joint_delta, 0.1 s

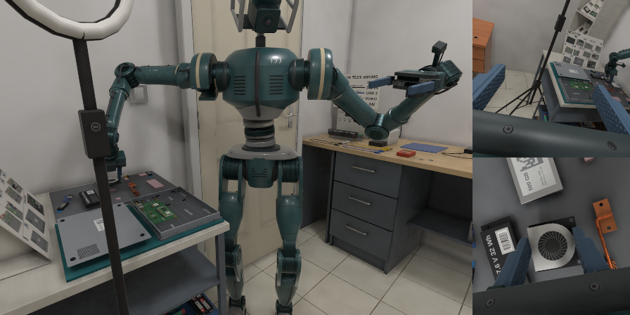R joints 29 96 -74 103 69 -70 -22, 192 -585 874, -33 -31 -89, -66 75 -2, 53. L joints -21 44 61 117 132 -86 139, 307 372 1216, 51 -85 -15, -84 -53 11, 110. Torso joints 482. Base. Camera 1094 91 1234, -95 -17 -27, -17 99 -2

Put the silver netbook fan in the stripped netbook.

R519460535541484420549490 B500500500
